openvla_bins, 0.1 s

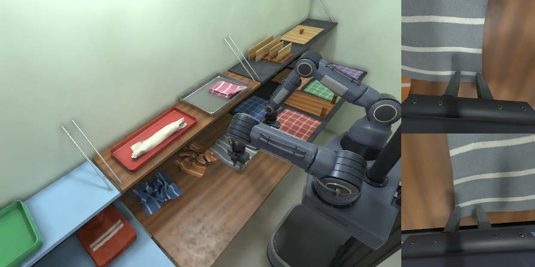R 417 10 1382, 9 72 69, -72 -43 55, 30. L 207 178 1235, 9 72 69, 72 43 -54, 30. Base. Camera 1013, -10 -72 -69

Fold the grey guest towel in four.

128 130 129 128 128 128 69 128 129 129 128 128 128 70 128 128 128
